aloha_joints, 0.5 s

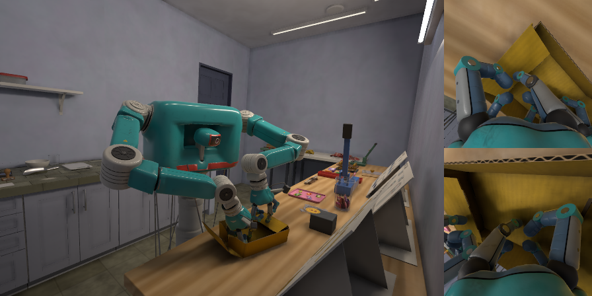R joints 60 29 -79 92 -107 48 29, 409 17 14, 2 52 -85, -72 -58 -37, 5, tips 0 1 123, 20 0 91, 0 19 91, -20 0 91. L joints 69 26 -79 98 -118 97 83, 416 99 57, 15 25 -96, 99 -7 13, 4, tips 0 -2 122, 19 0 91, 0 -20 91, -19 0 91. Torso joints 494. Base. Camera 909 -446 399, -82 56 -13, 55 83 5
[1.209, 0.448, -1.372, 1.703, -2.066, 1.696, 1.441, 0.03, 0.000, -0.002, 0.122, 0.019, 0.000, 0.091, 0.000, -0.020, 0.091, -0.019, 0.000, 0.091, 1.052, 0.509, -1.371, 1.612, -1.876, 0.834, 0.507, 0.04, 0.000, 0.001, 0.123, 0.020, 0.000, 0.091, 0.000, 0.019, 0.091, -0.020, 0.000, 0.091, 0.494, 0.000, 0.000, 0.000]

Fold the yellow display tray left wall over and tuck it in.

[1.206, 0.449, -1.385, 1.717, -2.097, 1.687, 1.454, 0.07, 0.000, 0.003, 0.125, 0.019, 0.000, 0.091, 0.000, -0.019, 0.091, -0.019, 0.000, 0.091, 1.045, 0.498, -1.380, 1.590, -1.874, 0.834, 0.498, 0.09, 0.000, -0.005, 0.126, 0.020, 0.000, 0.091, 0.000, 0.019, 0.091, -0.020, 0.000, 0.091, 0.494, 0.000, 0.000, 0.000]
